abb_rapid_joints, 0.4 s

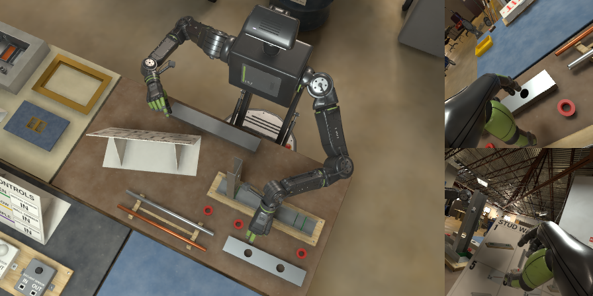R joints -41 42 43 124 135 -48 -57, 331 -302 200, 45 67 -58, 59 27 76, 35, tips 15 12 125, 15 81 126, 6 44 74, -10 40 66, -22 39 59. L joints 62 40 -54 93 44 -80 42, 593 214 133, -1 -1 -100, -100 -1 1, 83, tips 15 3 124, 24 -95 125, 6 -96 126, -10 -40 66, -21 -39 60. Torso joints 421. Base. Camera 914 234 1710, -33 -16 -93, -44 90 0
T_ROB_R: MoveAbsJ [-40.8,42.1,43.3,124.4,135.0,-48.0,-57.2], vmax, fine, tool0;
T_ROB_R: g_MoveTo 35.2;
T_ROB_R: Set_thumb [15.1,12.4,124.7];
T_ROB_R: Set_index [14.8,81.4,125.5];
T_ROB_R: Set_middle [6.3,43.8,74.2];
T_ROB_R: Set_ring [-9.8,40.4,65.9];
T_ROB_R: Set_little [-21.6,39.4,59.2];
T_ROB_L: MoveAbsJ [61.9,39.5,-53.9,92.7,44.0,-79.8,42.3], vmax, fine, tool0;
T_ROB_L: g_MoveTo 83.3;
T_ROB_L: Set_thumb [15.1,2.6,124.5];
T_ROB_L: Set_index [24.0,-95.3,125.5];
T_ROB_L: Set_middle [5.8,-96.1,125.6];
T_ROB_L: Set_ring [-10.0,-40.0,66.3];
T_ROB_L: Set_little [-21.1,-39.4,59.7];
Set_torso [421.3];
Set_base [0.0,0.0,0.0];

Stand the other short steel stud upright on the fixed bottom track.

T_ROB_R: g_MoveTo 34.9;
T_ROB_R: Set_thumb [15.1,11.8,124.7];
T_ROB_R: Set_index [14.8,81.2,125.5];
T_ROB_R: Set_middle [6.3,43.6,73.9];
T_ROB_R: Set_ring [-9.8,39.7,65.2];
T_ROB_R: Set_little [-21.4,39.4,59.2];
T_ROB_L: MoveAbsJ [67.2,33.1,-63.8,79.7,33.1,-80.3,36.4], vmax, fine, tool0;
T_ROB_L: g_MoveTo 83.2;
T_ROB_L: Set_thumb [15.2,2.6,124.5];
T_ROB_L: Set_middle [5.8,-96.3,125.6];
T_ROB_L: Set_ring [-10.0,-39.9,66.0];
T_ROB_L: Set_little [-21.6,-39.4,59.0];
Set_base [0.0,-0.1,0.0];
